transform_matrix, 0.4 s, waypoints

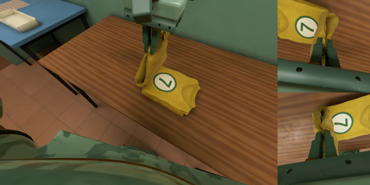R 591 7 246, -4 2 -100, -25 -97 -1, 7. L 439 45 246, 11 -2 -99, 25 97 1, 8. Base. Head 14 60. Camera 190 16 424, 48 12 -87, 24 -97 0
right matrix: 0.966 -0.254 -0.042 0.591 -0.253 -0.967 0.021 0.007 -0.046 -0.010 -0.999 0.246; gripper: 0.007
left matrix: -0.962 0.252 0.108 0.439 0.251 0.968 -0.019 0.045 -0.109 0.009 -0.994 0.246; gripper: 0.008
base: 0.000 0.000 0.000
head: 0.244 1.047

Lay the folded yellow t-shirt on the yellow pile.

right matrix: 0.964 -0.262 -0.049 0.593 -0.260 -0.965 0.042 0.011 -0.058 -0.028 -0.998 0.222; gripper: 0.005
left matrix: -0.962 0.252 0.107 0.440 0.253 0.967 -0.003 0.048 -0.104 0.024 -0.994 0.222; gripper: 0.004
head: 0.241 1.046
